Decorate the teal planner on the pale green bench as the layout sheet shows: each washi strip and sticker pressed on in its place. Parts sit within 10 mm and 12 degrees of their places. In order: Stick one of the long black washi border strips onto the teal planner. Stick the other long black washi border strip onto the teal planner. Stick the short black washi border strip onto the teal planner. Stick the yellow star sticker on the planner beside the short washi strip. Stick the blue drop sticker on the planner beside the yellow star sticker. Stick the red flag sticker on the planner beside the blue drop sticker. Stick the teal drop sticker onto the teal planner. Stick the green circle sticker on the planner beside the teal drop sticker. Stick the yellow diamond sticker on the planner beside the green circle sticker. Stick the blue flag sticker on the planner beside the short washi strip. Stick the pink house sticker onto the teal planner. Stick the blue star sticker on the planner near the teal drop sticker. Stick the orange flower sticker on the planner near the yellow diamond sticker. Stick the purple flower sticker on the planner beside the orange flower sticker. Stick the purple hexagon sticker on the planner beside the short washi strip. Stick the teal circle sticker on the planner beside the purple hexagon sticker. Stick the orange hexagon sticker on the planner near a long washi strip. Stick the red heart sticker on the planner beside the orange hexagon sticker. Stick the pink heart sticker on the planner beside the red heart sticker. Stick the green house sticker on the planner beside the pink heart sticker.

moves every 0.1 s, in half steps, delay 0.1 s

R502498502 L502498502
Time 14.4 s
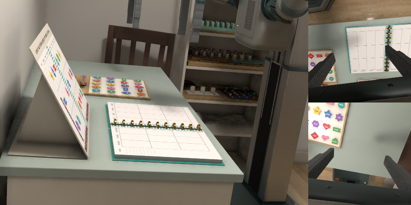C516 R483564746500600500477500597128e500506829 L532553625500600500523500403128e615498612

B501503495
B502511482
B504521464
B507530449
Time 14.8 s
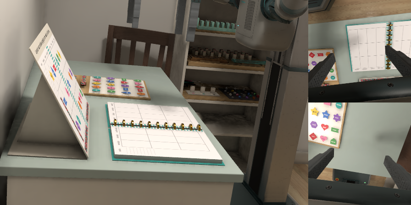C516 R482563749500600500481500598128e501506830 L527552626500600500519500402128e612498611

B509536438
B510539433
B509538433
B508535439
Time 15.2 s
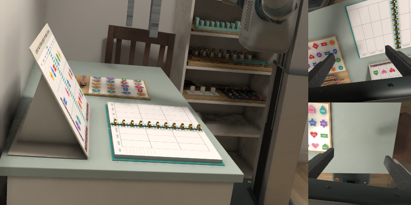C516 R479564761500600500499500600128e511506838 L500553632500600500501500400128e583498603

B507528450
B505519466
B502509484
hold
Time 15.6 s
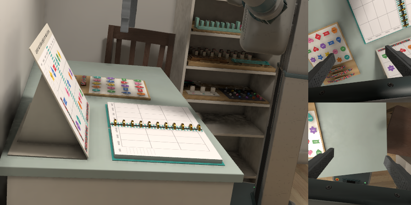C516 R477564770500600500512500599128e521506844 L482553640501600500489500401128e558498600

hold
hold
hold
L500500500
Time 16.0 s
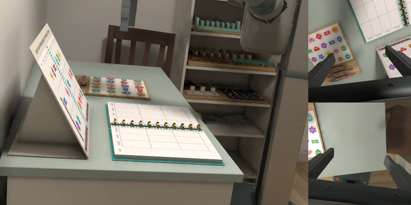C516 R478563771500600500512500599128e522506844 L483553640500600500488500401128e557498600

hold
hold
hold
hold
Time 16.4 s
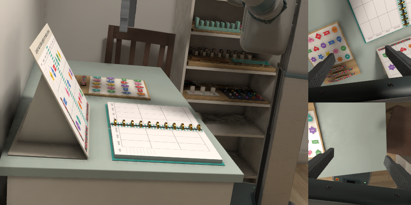C516 R478564771500600500512500599128e521506843 L482553640500600500489500401128e557498600

hold
L493506509500514500500
L479516520500530500500
L462530534500542500500
L448542544500544500500
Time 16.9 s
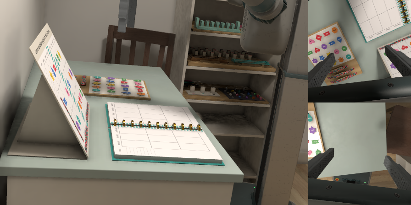C516 R478563771500600500512500599128e522506843 L481554641500600500482500402128e555498601

L437552551500544500500
L433556556500544502500
L431558558500546502500e429502556
L431558558500546502460e426510560
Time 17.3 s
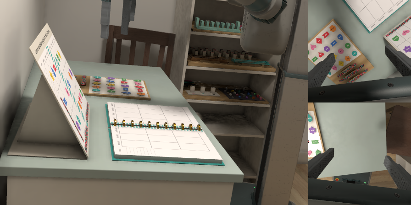C516 R478564771500600500512500599128e522506843 L471562649501600500456501410128e545499608

L431556556500546502460e426512564
L431556558500544502460
L429558558500544502460
L429558558500544502460
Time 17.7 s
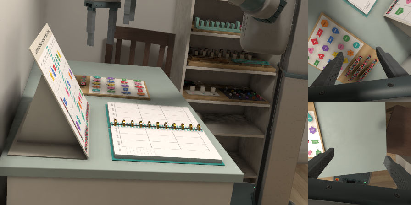C516 R478564771500600500512500599128e521506843 L458573659501600500433501425083e533500618

L431558556500544502473
L431560556500544504500
L437566553500544504500e440538577
L444574548500546504500
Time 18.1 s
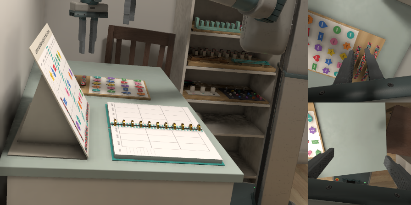C516 R478564771500600500512500599128e521506843 L446584668501600500416501446026e521506630

L457582535500546502500
L471586523500544502500
L486578512500544502500
L495560505502542502500
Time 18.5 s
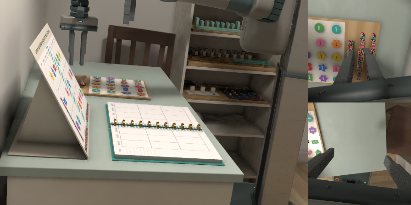C516 R478564771500600500512500599128e521506843 L437598675501600499405501470026e514514641

L500534502502530502500
L502514502
hold
hold
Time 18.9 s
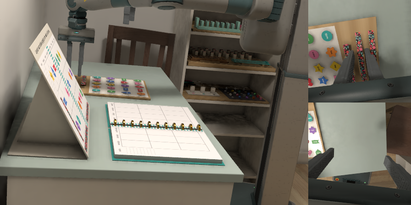C516 R478564771500600500512500599128e521506843 L436606675500600500401500489026e513519642

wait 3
L504496502
L506494503
hold
hold
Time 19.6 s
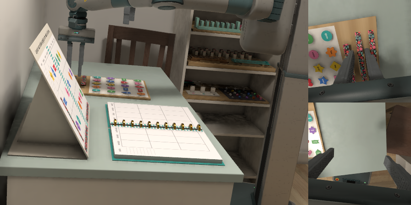C516 R478564771500600500512500599128e521506843 L436606676500600500401500489026e513519641

hold
L502510498
L500526496
Re498502496 L500540496e492522515
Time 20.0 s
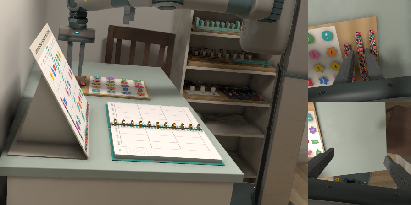C516 R478564771500600500512500599128e521506843 L437607675500600500401500489026e513519641

L500542498
L502530498
L502516500
hold
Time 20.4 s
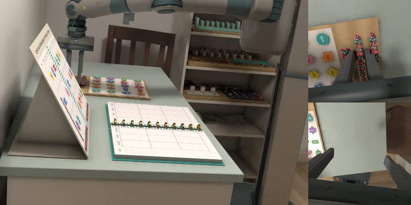C516 R478564771500600500512500599128e522505843 L436614675500600500401500489026e512522642

hold
L504498502
L504498502498500500474
hold
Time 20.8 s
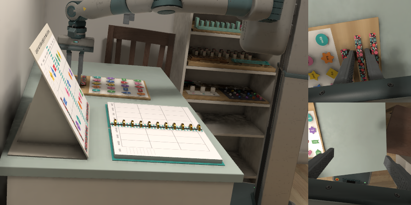C516 R478564771500600500512500599128e522505843 L436614675500600500401500489025e512523642

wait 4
L504496502
L504492502
L504486502
L504478502
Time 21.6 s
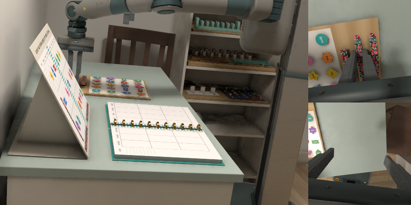C516 R478564771500600500512500599128e522505843 L436614675500600499401500489014e512523643

L504454502
L504430500
L502400500
L504382500e506440501
